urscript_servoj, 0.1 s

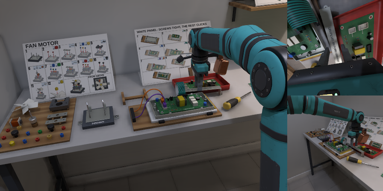R joints -9 10 93 0 77 92, 746 106 56, 0 0 -100, 99 12 0, 38. Camera -210 266 566, 86 9 -50, 5 -100 -8
servoj([-0.1528, 0.1688, 1.6209, 0.0010, 1.3489, 1.6036])
rq_move(168)

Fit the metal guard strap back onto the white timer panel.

servoj([-0.1524, 0.1709, 1.6395, 0.0007, 1.3275, 1.6035])
